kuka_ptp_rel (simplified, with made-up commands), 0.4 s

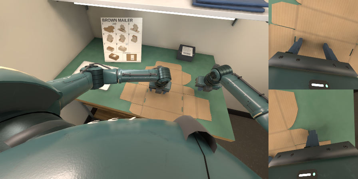R joints 57 23 -65 62 47 -69 28, 626 -177 38, 34 -1 -94, 15 -99 6, 0. L joints 54 17 -77 81 40 -80 72, 519 59 19, 30 5 -95, 15 -99 0, 72. Torso joints 448. Base. Head 24 53. Camera 97 30 567, 54 24 -80, 41 -91 0

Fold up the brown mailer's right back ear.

R: PTP_REL {A1 -0.35, A2 -0.43, A3 -0.11, A4 -0.94, A5 -0.22, A6 0.78, A7 -0.21}
